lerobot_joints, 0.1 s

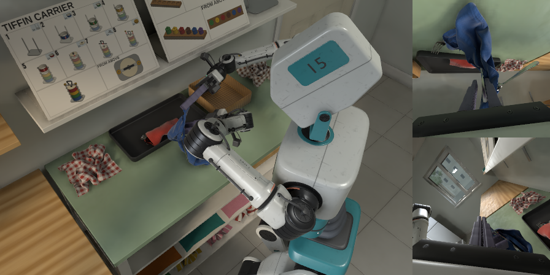R joints 102 57 -109 97 2 38 -43, 535 -78 1049, 23 96 -17, 58 -27 -77, 2. L joints 112 -8 -116 103 50 -85 123, 531 -69 942, 87 4 -50, -4 100 0, 23. Torso joints 290. Base. Camera 51 764 1942, 29 -61 -74, -90 -43 0
{"right_j1.pos": 101.6, "right_j2.pos": 57.3, "right_j3.pos": -109.4, "right_j4.pos": 96.9, "right_j5.pos": 2.4, "right_j6.pos": 37.9, "right_j7.pos": -43.3, "right_grip.pos": 1, "left_j1.pos": 112.2, "left_j2.pos": -8.0, "left_j3.pos": -115.8, "left_j4.pos": 102.7, "left_j5.pos": 50.0, "left_j6.pos": -84.5, "left_j7.pos": 123.2, "left_grip.pos": 18, "t1.pos": 290.3, "forward.pos": 0.0, "left.pos": 0.0, "turn_left.pos": 0.0}

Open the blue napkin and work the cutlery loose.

{"right_j1.pos": 101.6, "right_j2.pos": 57.3, "right_j3.pos": -109.4, "right_j4.pos": 96.9, "right_j5.pos": 2.5, "right_j6.pos": 38.0, "right_j7.pos": -43.3, "right_grip.pos": 0, "left_j1.pos": 111.0, "left_j2.pos": -8.1, "left_j3.pos": -116.8, "left_j4.pos": 101.0, "left_j5.pos": 48.8, "left_j6.pos": -83.3, "left_j7.pos": 122.7, "left_grip.pos": 18, "t1.pos": 290.3, "forward.pos": 0.0, "left.pos": 0.0, "turn_left.pos": 0.0}
